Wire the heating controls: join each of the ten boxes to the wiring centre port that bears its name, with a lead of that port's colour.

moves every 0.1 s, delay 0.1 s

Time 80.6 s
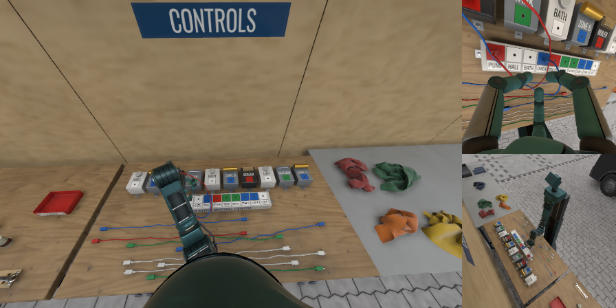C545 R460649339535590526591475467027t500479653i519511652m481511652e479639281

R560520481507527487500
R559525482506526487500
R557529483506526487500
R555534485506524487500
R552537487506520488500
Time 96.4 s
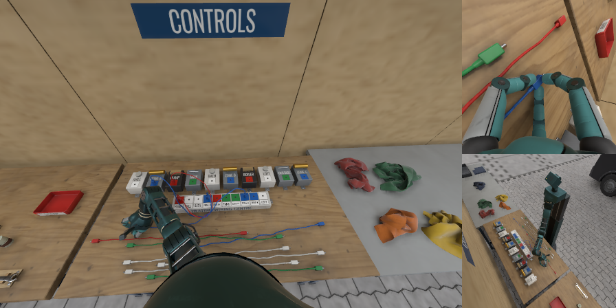C545 R387687317429570500464464586012t500486651i511506650m486508651e465631285

R501496500t500509496i494496497
R503485500
R506472500t500510496i497498499
R508473499t500506497i503502502m509494495
R505485499t500507497i502501502m509493495
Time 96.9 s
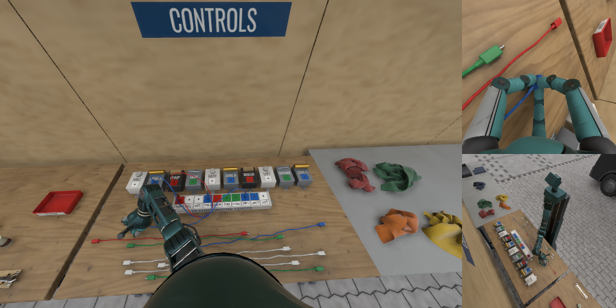C545 R389682316430571500464465587006t500486651i504503647m487508651e467632283

Rt500509496i501500501m511492494
Rt500507497i501500500m508493495
Ri500499499m508493495
Rt500506497m508493495
Ri500499500m508493495
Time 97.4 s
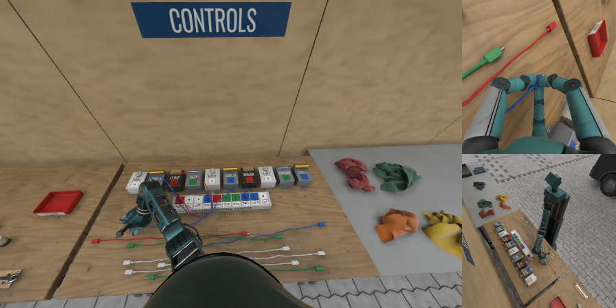C545 R390678316429571500464465587008t500486651i507504648m487508651e468633282

R503496500502500501500t500510495i496497498m512490492
R508492502505501502500t500511495i495496497m513490492
R515487504510501503500t500512494i495496497m514489491
R520480507516502505500m514489491
R526475508521502506500i497497498m514488491
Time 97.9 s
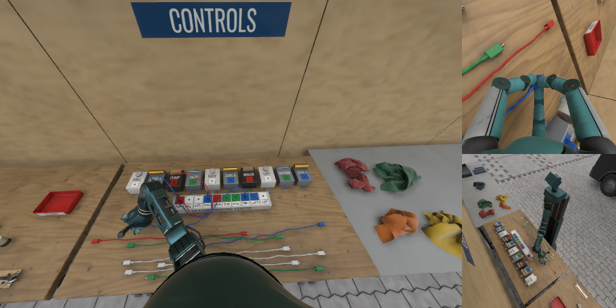C545 R392675317428569505466458584006t500486651i505503647m487508651e471636280

R530472509524502506500t500513494i496497498m515487490
R534471510527501503500t500514492i494496496m517486488
R538471511529501501500t499516491i492494494m519485486
R543473511529500498500t499517490i491494494m520484485
R549475510529499495500i492494494m520484485
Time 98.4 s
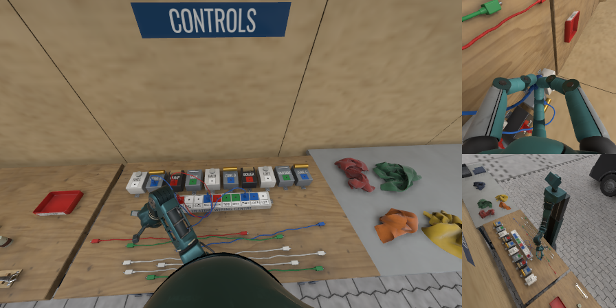C545 R408661323423555534472424559005t500487651i504502647m487508651e484645267

R554478510528499492500i493495495m520483485
R557483510525499489500t499517491i494495496m520483485
R559487511522499486500t499517491i494495496m520483485
R560491510519499484500t499517490i494495496m520482485
R561493510516499483500t499517490i494495496m520482485
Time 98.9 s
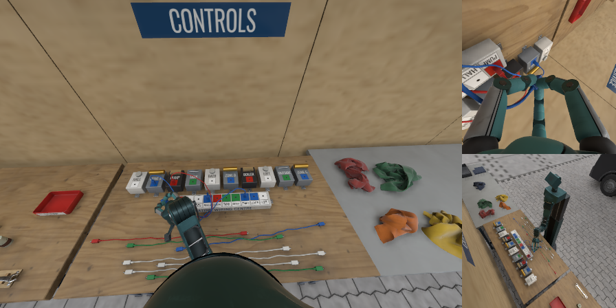C545 R436650329430545555458411519005t500487651i503502646m487508651e495649256

R561495510513499481500t499517490i495496496m520482484
R561496511510500481500t499517490i495496497m520482485
R560497511508502481500t499518490i495496497m520482484
R561497512506503482500t499518490i495496497m520481484
R561496512504503482500t499518489i496496497m520481484
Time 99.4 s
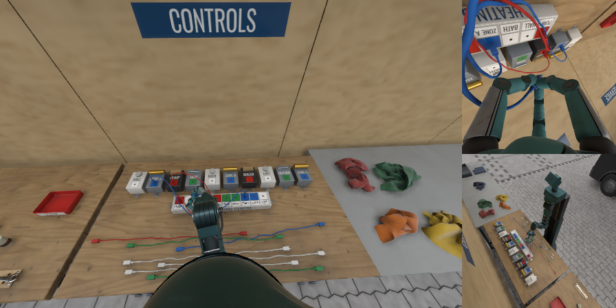C545 R467648334444552565432427500005t500487651i503502646m487508651e500650251

R561496512502503482500t499518490i496496498m520481484
R560496512500504483500t500517491i489494492m522487485
R560497513499505484500
R561497513499505484500
R561497513498504484500
